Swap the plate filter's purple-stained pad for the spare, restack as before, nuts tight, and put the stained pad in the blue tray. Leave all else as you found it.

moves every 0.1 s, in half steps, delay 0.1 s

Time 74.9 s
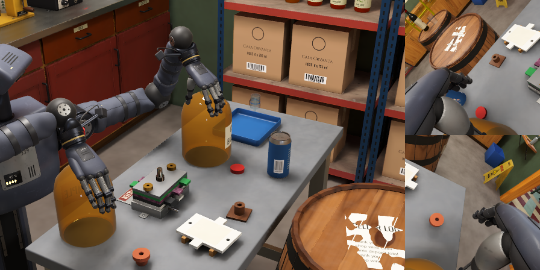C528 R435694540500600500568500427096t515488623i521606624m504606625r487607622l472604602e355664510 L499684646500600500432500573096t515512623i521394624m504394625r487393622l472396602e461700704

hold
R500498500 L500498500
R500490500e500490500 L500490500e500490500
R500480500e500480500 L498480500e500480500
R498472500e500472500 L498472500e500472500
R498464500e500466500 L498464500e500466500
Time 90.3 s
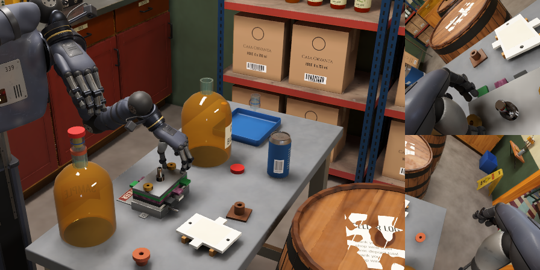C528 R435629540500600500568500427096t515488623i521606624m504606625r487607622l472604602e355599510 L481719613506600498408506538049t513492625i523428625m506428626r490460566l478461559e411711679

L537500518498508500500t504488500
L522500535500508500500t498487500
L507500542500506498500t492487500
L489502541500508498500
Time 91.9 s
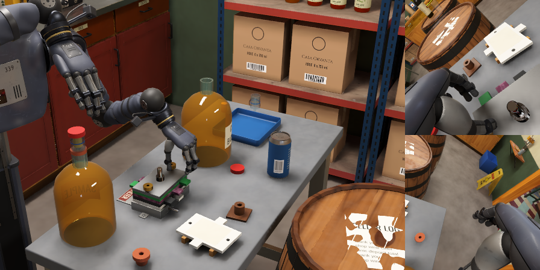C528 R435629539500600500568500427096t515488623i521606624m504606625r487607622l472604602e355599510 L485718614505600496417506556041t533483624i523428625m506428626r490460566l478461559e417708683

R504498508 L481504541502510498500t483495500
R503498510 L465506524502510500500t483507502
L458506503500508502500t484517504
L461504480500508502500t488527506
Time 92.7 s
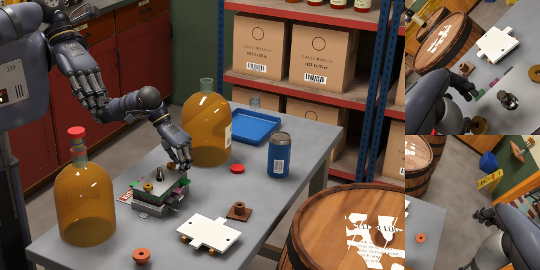C528 R436629540500600500568500427096t515488623i521606624m504606625r487607622l472604602e355599510 L481718613506600496424507565030t492473619i523428625m506428626r490460566l478461559e415707687

L522508499498508502500t523521505
L517510519498506502500t526514504
L506512534498504502500t527509503
L488512537498506502500t526505501
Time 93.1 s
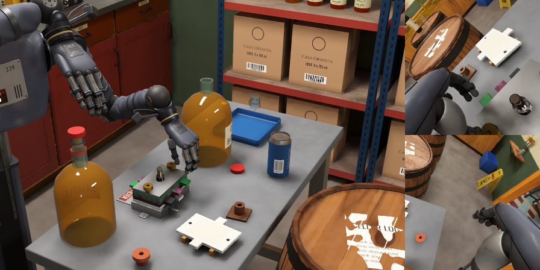C528 R435629540500600500568500427096t515488623i521606624m504606625r487607622l472604602e355599510 L486717614505600496428506569046t507488624i523428625m506428626r490460566l478460559e421705688

L470510532498506502500t521504500
R496498500 L457506513498506500500t517500500
L456502497500506500500t510493500
L470500496504504504500t492489500
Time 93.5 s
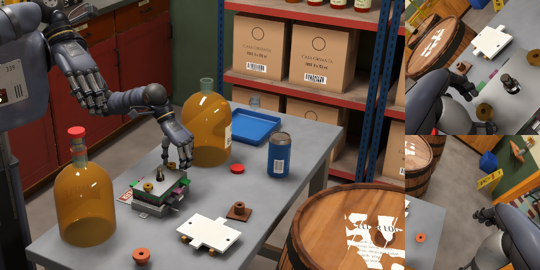C528 R435629540500600500568500427096t515488623i521606624m504606625r487607622l472604602e355599510 L480719619504600495432506573049t531491625i523428625m506428626r490460566l478461559e415703694

L484502505508500507500t488490500
L495502508506500508500t487493499
Lt491496499
hold
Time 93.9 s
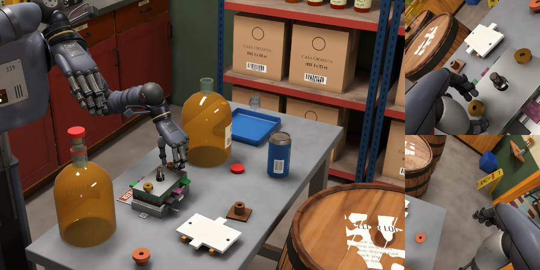C528 R436629540500600500568500427096t515488623i521606624m504606625r487607622l472604602e355599510 L477719619501600499432501573038t520481625i523428625m506428626r490460566l478461559e415702694

hold
L504498494496500494500
L507498488491500491500
L501498476
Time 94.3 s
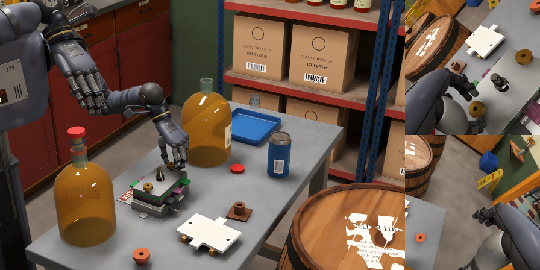C528 R435629540500600500568500427096t515488623i521606624m504606625r487607622l472604602e355599510 L478719618503600497432504574036t515479624i523428625m506428626r490460566l478460559e415702694

L494500466
L506500462t501496500
L524500466t500495500
L537500484
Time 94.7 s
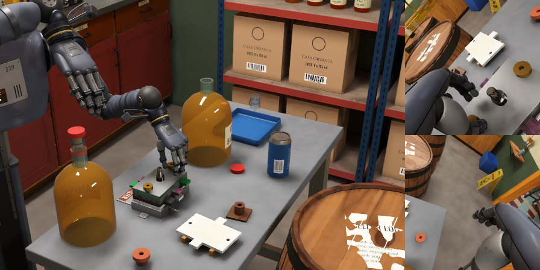C528 R435629540500600500568500427096t515488623i521606624m504606625r487607622l472604602e355599510 L477719613504600496432506573039t516482624i523428625m506428626r490460566l478461559e416704691

L542500503t497497500
L534500524t496500500
L516500539t496502500
L494500540t497504500
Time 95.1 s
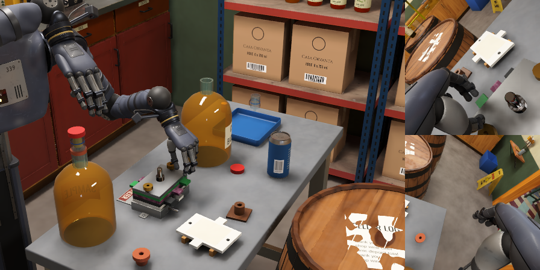C528 R436629540500600500568500427096t515488623i521606624m504606625r487607622l472604602e355599510 L486718613504600496432506573031t515473624i523428625m506428626r490460566l478461559e422704689

L476500534t499506501
L463500516t501506501
L460500500t502504501
L470500498504500504500t504502500
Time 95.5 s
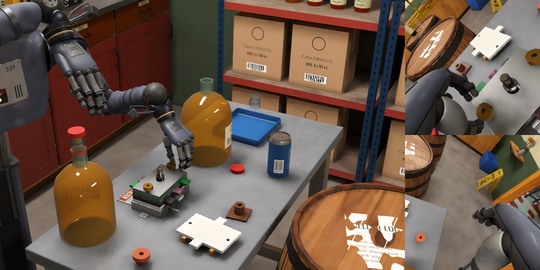C528 R435629540500600500568500427096t515488623i521606624m504606625r487607622l472604602e355599510 L480718619504600496432506573038t511480625i523428625m506428626r490460566l478461559e416702694

L484502503508500507500t504500500
L494502504506500508500t502499500
Lt500498500
L500500502
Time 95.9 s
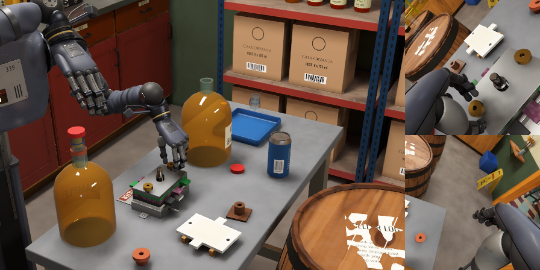C528 R436629540500600500568500427096t515488623i521606624m504606625r487607622l472604602e355599510 L477719619500600499432501574038t515480625i523428625m506428626r490460566l478461559e416702695

hold
Lt500495500i500503500m500505500
Lt500489500i500511500m500506500
Lt500495500m500506500
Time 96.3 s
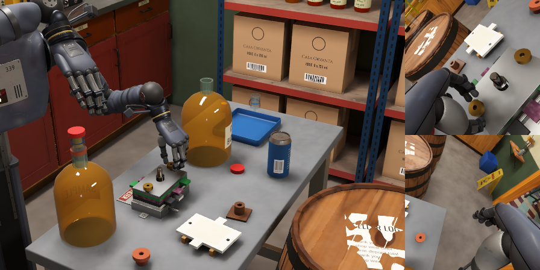C528 R435629540500600500568500427096t515488623i521606624m504606625r487607622l472604602e355599510 L477719619500600499432501574032t515477625i523429625m506430626r490460566l478461559e416702695

Lt500495500i500505500m500506500
Lt500496498i500500499m500502499
Lt501489497i499503499m500503498r500499498l501500499
Lt501484495i499506498m500505497r500500497l501500497
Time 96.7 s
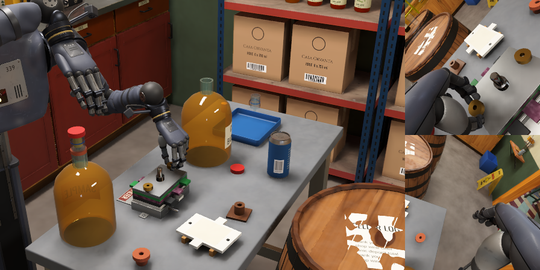C528 R435629540500600500568500427096t515488623i521606624m504606625r487607622l472604602e355599510 L477719619500600499432500574023t515473624i524435625m506435626r490460566l478460559e416702695

Lt501488497i499505499m500504498r500500497
L500500500500496500500r500500497l501500497
L500498500500484500500r500500497
L500498500500468500500r500500497l500500498
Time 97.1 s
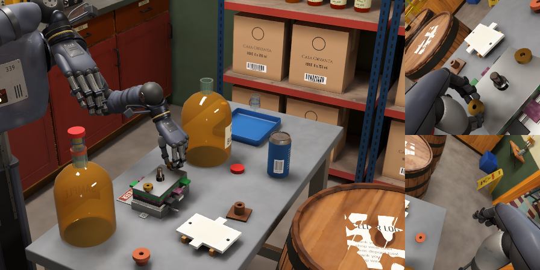C528 R435629540500600500568500427096t515488623i521606624m504606625r487607622l472604602e355599510 L477719619500600500431500572022t515472624i523435625m507435625r490460562l479460556e416702695

L500498498500446500500m499505499r500500497l500500498
L500498498500428500500
L500498500502420500500i499506498m500505498r500499497l500499498
L502498500502418500500t501487497i499507498m500506498l500499498
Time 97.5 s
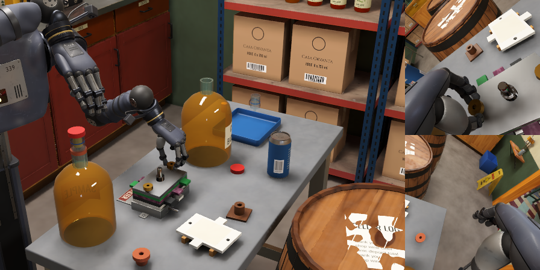C528 R435629540500600500568500427096t515488623i521606624m504606625r487607622l472604602e355599510 L477719619500600499407500537022t515471624i523435625m506435625r490460559l479460554e411708686

L502498498500418500500t501485496i499508498m500506497
L500498500500422498500r499499499l500499499
L500496500502450500500t501484496m500506498l500499499
L500496500r500499499
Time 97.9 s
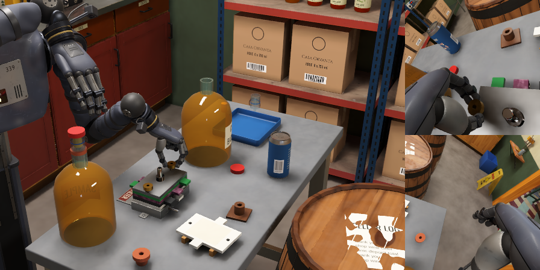C528 R435629540500600500568500427096t515488623i521606624m504606625r487607622l472604602e355599510 L477718619501600499402500481021t515471624i523436625m506435625r490459557l478459552e409715667

Lt501487497i499507498m500505498r500498499
Lt501490497i499506498m500505498
hold
hold
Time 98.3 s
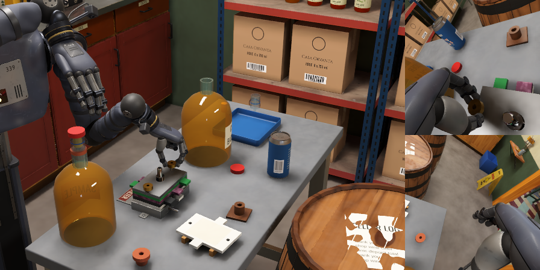C528 R436629540500600500568500427096t515488623i521606624m504606625r487607622l472604602e355599510 L477718619500600500403500478021t515471624i523435625m506435625r490457556l478458551e410715664

L500486498
L498474504500502500500
L492478525500510500500
L487498547500518500500
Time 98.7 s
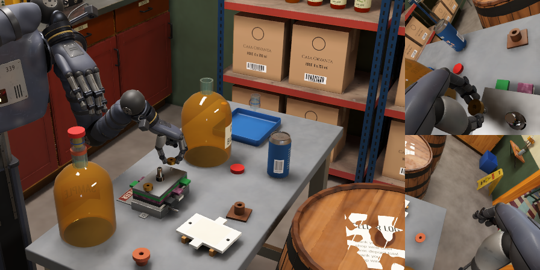C528 R436629540500600500568500427096t515488623i521606624m504606625r487607622l472604602e355599510 L477715620500600500402500479022t515472624i523436625m506435625r490457556l478458551e411715663

L492528563500522500500
L504554564500522500500
L533566546500522500500t501488497
L559568520500520498500t501486496i499507498m500506498
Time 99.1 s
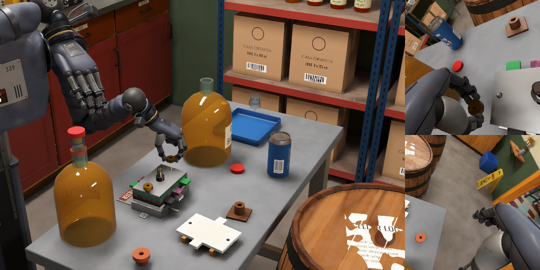C528 R435629540500600500568500427096t515488623i521606624m504606625r487607622l472604602e355599510 L476722632500600500400500495022t515472624i523436625m506435625r490457556l478458551e402713678

L560566504500518498500t501485496i499508498
L544562499500514500500
L522550499500510500500m500507498
L506536500
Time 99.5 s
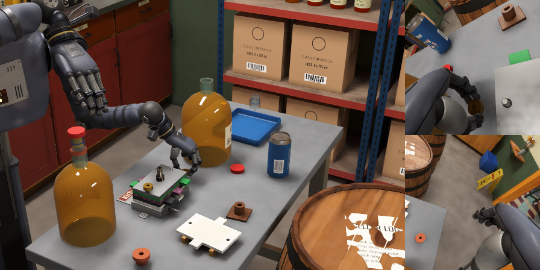C528 R436629540500600500568500427096t515488623i521606624m504606625r487607622l472604602e355599510 L487736634499600500400499507021t515471624i524436625m506435625r490457556l478458551e402710684

L498518500
L498506498t501490497i499505498m500505498
hold
hold
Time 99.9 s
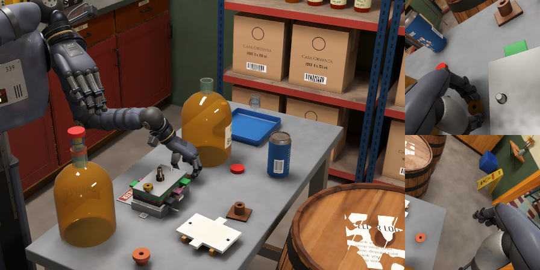C528 R435629540500600500568500427096t515488623i521606624m504606625r487607622l472604602e355599510 L487739634500600500400500508022t515472624i524436625m506435625r490457556l478458551e401710684

Lt501492498i499504499m500503499
Lt500497500i500501500m500501500
Lt500501500i500499500m500499500
Lt500502500i500498500m500498500
Lt500503500i500497500m500497500
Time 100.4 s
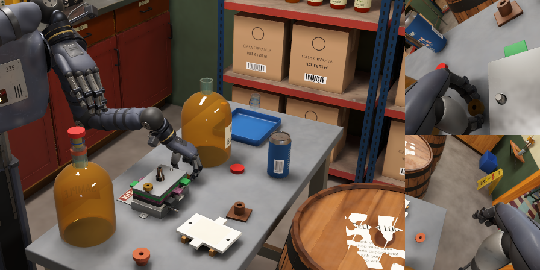C528 R435629540500600500568500427096t515488623i521606624m504606625r487607622l472604602e355599510 L487739634500600500400500508024t514473624i524435625m507434625r490457556l478458551e401710684

Lt500504500i500496500m500496500
Lt500504500i500495500m500495500r500502504l500502504
Lr500501504l500501503
Lt501502500r500502506l501502506
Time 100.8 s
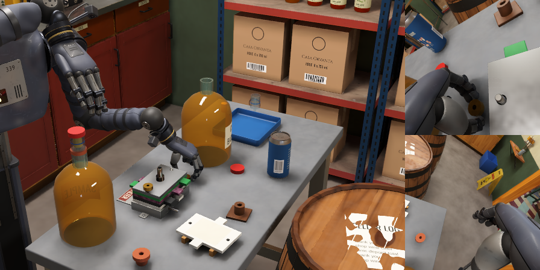C528 R436629540500600500568500427096t515488623i521606624m504606625r487607622l472604602e355599510 L488739634500600500400500508032t514477624i524430625m507429625r490458557l478459552e401710684

Lr500500504
L500498500r500500503l501501504
L500484500r500500502
L500468500500502500500r500500502l500500502
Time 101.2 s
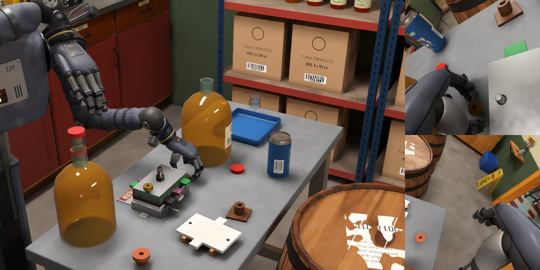C528 R436629540500600500568500427096t515488623i521606624m504606625r487607622l472604602e355599510 L487739634500600500400500508036t515479624i524428625m507427625r490459563l479461558e401710684

L500456500500514500500
L500450502500528500500r500501501
L500450500500536500500r500501501
L498450498500538500500
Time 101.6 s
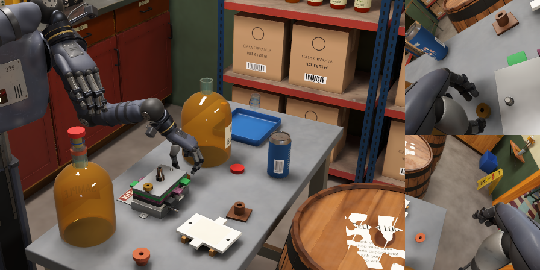C528 R435629540500600500568500427096t515488623i521606624m504606625r487607622l472604602e355599510 L487732634500600500401500515036t515479624i524428625m507427625r490459565l479461560e405708688

L496452496500538500500e535468546
L494456492500538500500
L491460489500538500500
L491462487498538500500
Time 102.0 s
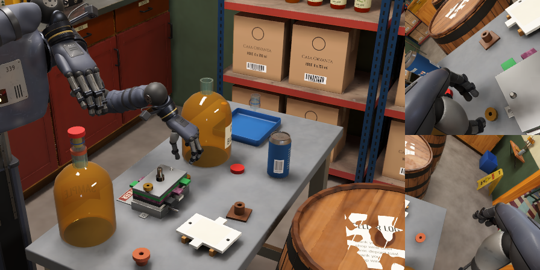C528 R436629540500600500568500427096t515488623i521606624m504606625r487607622l472604602e355599510 L487721633501600500411500545036t515479624i524428625m507427625r490460566l479461560e413701697

L489466483498536500500
L487470481500536502500
L487474479500538500500
L484476475500538500500
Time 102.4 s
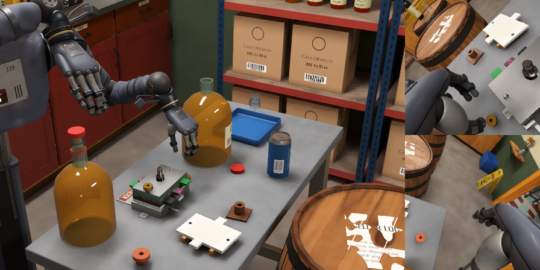C528 R435629540500600500568500427096t515488623i521606624m504606625r487607622l472604602e355599510 L484713629500600500426500568036t515479624i524428625m507427625r490460566l479461560e419696701

L482480471500536500500
L480484469500536500500
L478488465500536502500
L476490463500538502500
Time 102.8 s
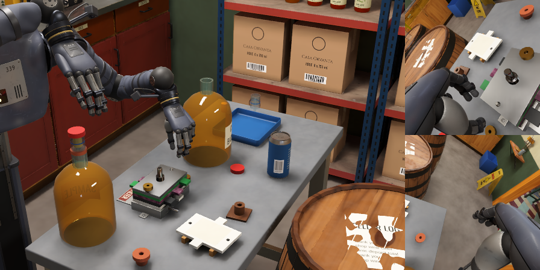C528 R436629540500600500568500427096t515488623i521606624m504606625r487607622l472604602e355599510 L481709623501600500448500585036t515479624i524428625m507427625r490460566l479461560e426692703

L474492462498538500500
L473496458498536500500
L471500456500536500500
L471500456500538500500
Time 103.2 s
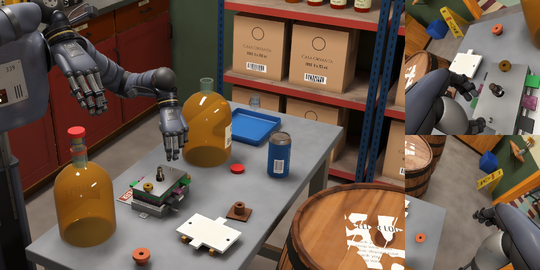C528 R436629540500600500568500427096t515488623i521606624m504606625r487607622l472604602e355599510 L475707615500600500473500596036t515479624i524428625m507427625r490460566l479461560e434689702

L471500456500538500500
L473502458500536500500
L473504460500536500500
L473504460498538502500
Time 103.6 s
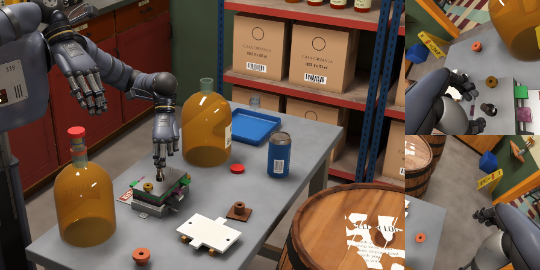C528 R436629540500600500568500427096t515488623i521606624m504606625r487607622l472604602e355599510 L470707605501600500501500600036t515479624i524428625m507427625r490460566l479461560e443686697

L476506461498538502500
L478510463500536500500
L478516467500536500500
L480520471498536500500
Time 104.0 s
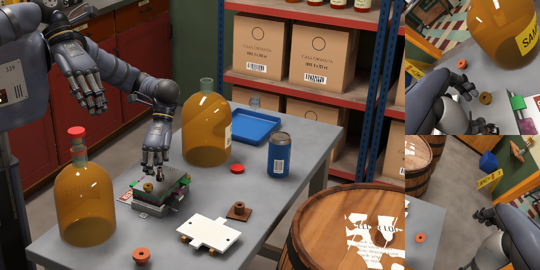C528 R436629540500600500568500427096t515488623i521606624m504606625r487607622l472604602e355599510 L465709597500600500528500596036t515479624i524428625m507427625r490460566l479461560e450686690

L487528479498534500500
L491536487500530500500
L496540494500518500500
L500538498
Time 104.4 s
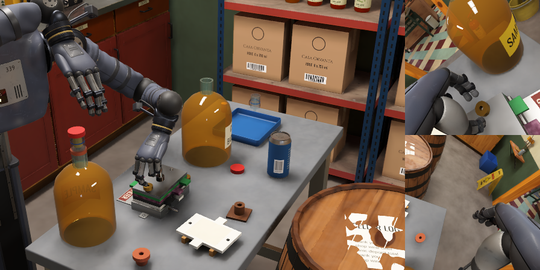C528 R435629540500600500568500427096t515488623i521606624m504606625r487607622l472604602e355599510 L461715592500600500551500586036t515479624i524428625m507427625r490460566l479461560e453688683

L500524500
hold
hold
hold
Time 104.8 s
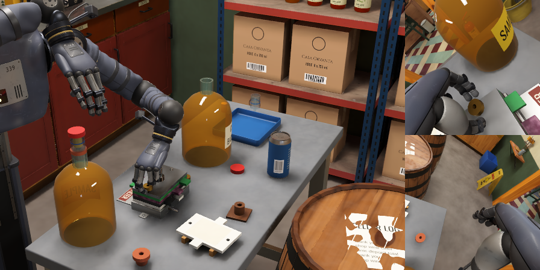C528 R436629540500600500568500427096t515488623i521606624m504606625r487607622l472604602e355599510 L461720592500600500553500584036t515479624i524428625m507427625r490460566l479461560e451689682

Lt500492500i500507500m500509500
Lt500496499i500501500m500502499
Lt501483496i499507498m499508497r500500498l500500498
Lt500497500i500504500m500505500r500500501l501500500
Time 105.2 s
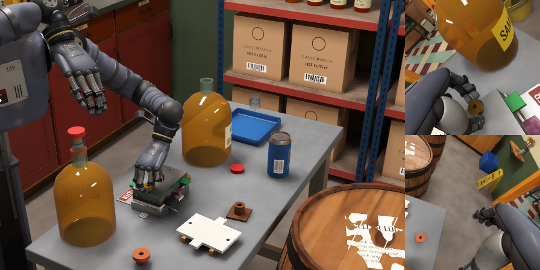C528 R436629540500600500568500427096t515488623i521606624m504606625r487607622l472604602e355599510 L461720591501600500553500585027t515474624i524432625m507432625r490460566l479461560e451689682

Lt500504501i500502501m500503501r500500501
Lt501490497i500504499m500504498r500499500l501500500
Lt503472489i498511496m499510494r500500497l500500498
Lt505460481i498517494m499516492
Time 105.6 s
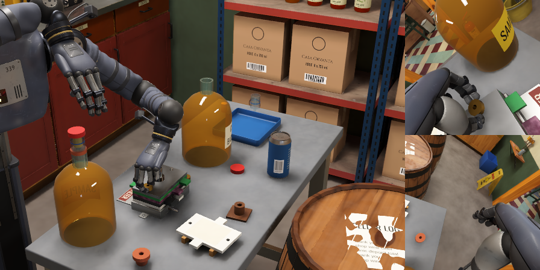C528 R435629540500600500568500427096t515488623i521606624m504606625r487607622l472604602e355599510 L461720591501600500553500585024t515473624i523434625m506435625r490460566l479461559e451689682

L500498500500492500500t505462482r500500497l501500497
L498498498500476500500t505463483i498518494m500517493r500500497e485508511
L498498498500452500500i497519493m500518492r500500497l501499497
L498500498500426500500t504463482r500500497e456520531
